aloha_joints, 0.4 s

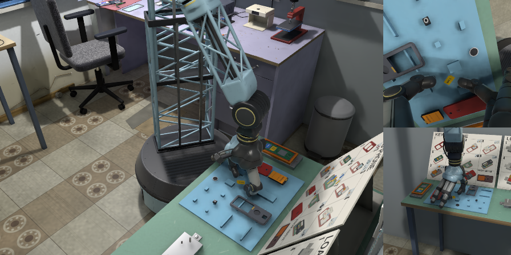R joints 23 81 30 86 113 -33 36, 744 -17 11, 0 -1 -100, -99 -16 0, 45, tips 0 -35 158, 30 125 157, 0 33 160, -30 125 157. Torso joints 789. Camera 1421 -356 798, -77 20 -61, 26 97 0
[0.394, 1.419, 0.522, 1.492, 1.973, -0.575, 0.635, 0.29, 0.000, -0.035, 0.158, 0.030, 0.125, 0.157, 0.000, 0.033, 0.160, -0.030, 0.125, 0.157, 0.789]

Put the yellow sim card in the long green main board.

[0.392, 1.423, 0.520, 1.489, 1.971, -0.572, 0.636, 0.29, 0.000, -0.035, 0.158, 0.030, 0.125, 0.157, 0.000, 0.032, 0.160, -0.030, 0.124, 0.157, 0.789]
